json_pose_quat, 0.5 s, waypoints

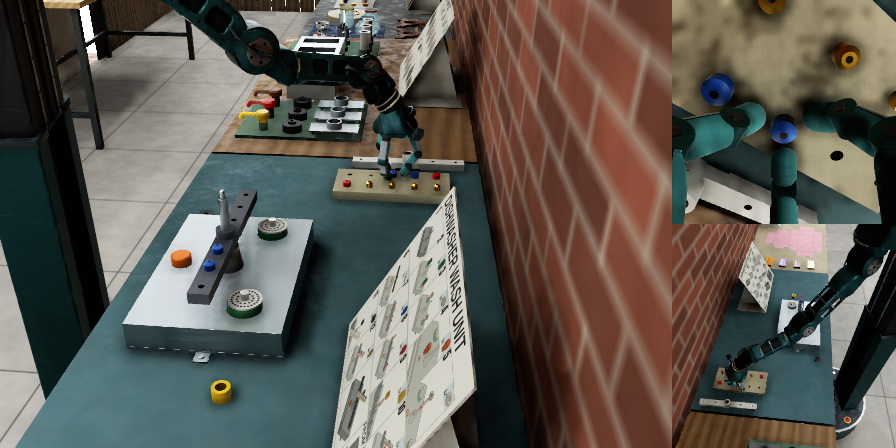R 608 167 835, 0 0 -100, -99 12 0, 30, tips 0 -23 152, 20 12 152, -20 12 152. Base. Camera 335 -1260 1504, 9 87 -49, 99 -10 0
{"arm": {"position": [0.608, 0.167, 0.835], "rotation": [0.000, -0.663, 0.748, -0.001], "gripper": 0.030, "thumb": [0.000, -0.023, 0.152], "index": [0.020, 0.012, 0.152], "middle": [-0.020, 0.012, 0.152]}, "base": [0.000, 0.000, 0.000]}

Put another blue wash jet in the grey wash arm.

{"arm": {"rotation": [0.000, -0.663, 0.749, -0.002], "gripper": 0.022, "thumb": [0.000, -0.018, 0.152], "index": [0.016, 0.010, 0.152], "middle": [-0.016, 0.010, 0.152]}}
